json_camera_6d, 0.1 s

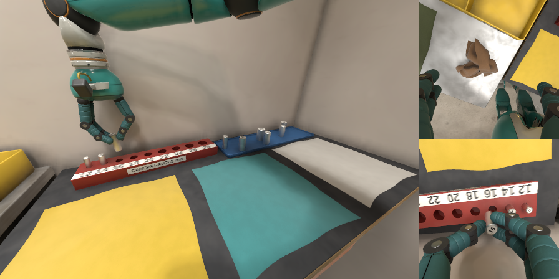R -234 -9 343, 0 90 43, -93 16 -34, 5, tips 0 -12 144, 12 10 146, -12 11 146. L -384 -45 -57, 1 91 42, 70 -31 65, 126, tips 0 75 145, 12 -74 147, -12 -74 147. Base. Head -46 25. Camera 1077, 0 -91 -42
{"right": {"position": [-0.234, -0.009, 0.343], "rotation": [0.375, 0.394, -0.839, -0.927, 0.164, -0.338], "gripper": 0.005, "thumb": [0.000, -0.012, 0.144], "index": [0.012, 0.010, 0.146], "middle": [-0.012, 0.011, 0.146]}, "left": {"position": [-0.384, -0.045, -0.057], "rotation": [-0.718, -0.289, 0.633, 0.696, -0.305, 0.650], "gripper": 0.126, "thumb": [0.000, 0.075, 0.145], "index": [0.012, -0.074, 0.147], "middle": [-0.012, -0.074, 0.147]}, "base": [0.000, 0.000, 0.000], "head": [-0.801, 0.435]}

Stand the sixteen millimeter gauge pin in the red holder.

{"right": {"position": [-0.239, 0.005, 0.348], "rotation": [0.376, 0.397, -0.837, -0.927, 0.160, -0.340], "gripper": 0.000, "thumb": [0.000, -0.004, 0.141], "index": [0.012, 0.003, 0.143], "middle": [-0.012, 0.004, 0.143]}, "left": {"position": [-0.383, -0.046, -0.057], "rotation": [-0.718, -0.290, 0.633, 0.696, -0.305, 0.650], "gripper": 0.126, "thumb": [0.000, 0.075, 0.145], "index": [0.012, -0.074, 0.147], "middle": [-0.012, -0.074, 0.147]}, "base": [0.000, 0.000, 0.000], "head": [-0.800, 0.435]}
